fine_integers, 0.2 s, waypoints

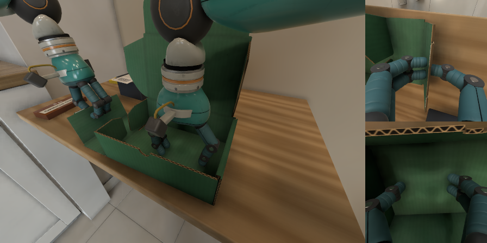R 392 60 19, 2 1 -100, 22 97 1, 72, tips 0 -45 145, 12 44 146, -12 45 147. L 449 297 42, -5 -21 -98, 22 95 -22, 0, tips 0 10 129, 12 -5 130, -12 -5 130. Base. Head 12 35. Camera 192 17 241, 80 17 -57, 21 -98 0
39246,6017,1898,3508,31063,163,7218,0,-4500,14531,1151,4390,14649,-1151,4466,14677,44946,29747,4243,-3482,-30793,3373,0,0,993,12863,1152,-524,12998,-1152,-535,13023,0,0,0,2081,6104

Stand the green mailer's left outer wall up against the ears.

39251,5924,550,3555,31057,-98,7925,0,-4593,14579,1151,5842,14711,-1151,4325,14657,45078,29911,4167,-3432,-30753,3413,0,0,-227,12054,1151,676,12298,-1152,672,12321,1,3,1,2079,6100
